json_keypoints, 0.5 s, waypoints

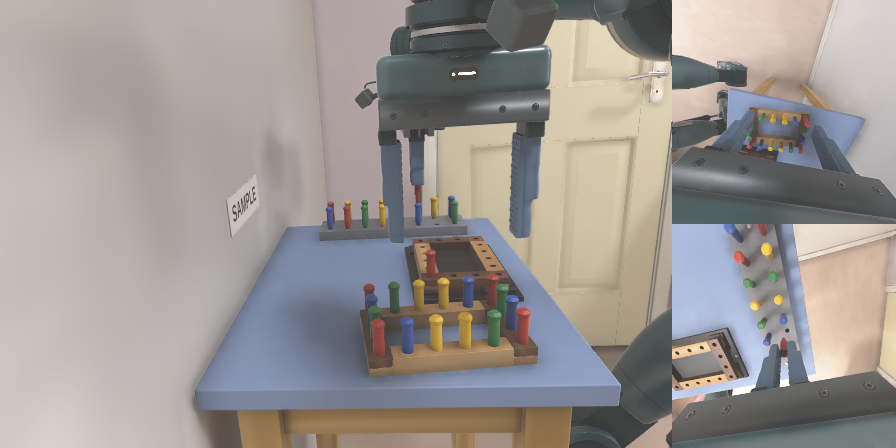R 391 -292 831, 0 0 -100, 0 -100 0, 11. L 399 168 891, 0 1 -100, 100 0 0, 80. Base. Camera 456 524 1001, 9 -95 -29, -99 -7 -7
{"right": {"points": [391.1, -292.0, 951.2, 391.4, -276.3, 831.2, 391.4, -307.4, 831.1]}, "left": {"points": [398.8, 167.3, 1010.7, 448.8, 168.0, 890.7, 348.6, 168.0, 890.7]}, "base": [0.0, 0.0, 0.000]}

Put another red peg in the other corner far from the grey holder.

{"right": {"points": [366.4, -194.5, 980.2, 365.8, -184.0, 860.2, 365.8, -204.1, 860.2]}, "left": {"points": [398.6, 166.8, 1010.6, 448.3, 167.5, 890.5, 348.2, 167.4, 890.8]}, "base": [-0.6, 0.0, 0.000]}
